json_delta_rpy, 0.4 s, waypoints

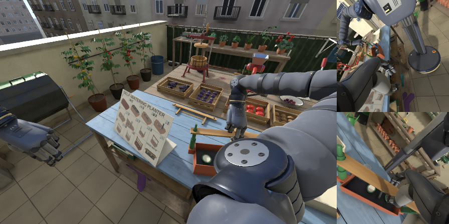R 158 -532 236, 1 0 -100, -59 80 0, 29, tips 15 25 125, 24 69 125, 6 69 125, -10 42 56, -22 42 51. L 523 52 315, 0 0 -100, 84 54 0, 31, tips 16 -24 125, 24 -70 126, 6 -70 125, -10 -40 66, -21 -39 59. Base. Head -46 40. Camera 109 -61 684, 53 -55 -65, -72 -69 0

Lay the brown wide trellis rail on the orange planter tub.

{"right": {"position": {"x": -1.1, "y": -0.8, "z": -41.9}, "rotation": {"roll": -0.4, "pitch": 0.9, "yaw": 0.0}, "grip": 0.15, "thumb": {"thumb_x": 0.6, "thumb_y": 13.9, "thumb_z": -3.1}, "index": {"index_x": -0.9, "index_y": -7.0, "index_z": -1.4}, "middle": {"middle_x": -0.6, "middle_y": -5.8, "middle_z": -1.7}, "ring": {"ring_x": 0.3, "ring_y": -0.2, "ring_z": 0.6}, "little": {"little_x": 0.6, "little_y": -0.4, "little_z": 0.7}}, "left": {"position": {"x": 0.0, "y": 0.6, "z": 0.0}, "rotation": {"roll": 0.0, "pitch": -0.1, "yaw": -0.3}, "index": {"index_x": 0.0, "index_y": 0.1, "index_z": 0.0}, "middle": {"middle_x": -0.1, "middle_y": 1.0, "middle_z": -0.7}, "ring": {"ring_x": 0.0, "ring_y": 0.0, "ring_z": -0.9}, "little": {"little_x": 0.3, "little_y": -0.1, "little_z": -0.5}}, "head": {"pan": 0.5, "tilt": 0.0}}
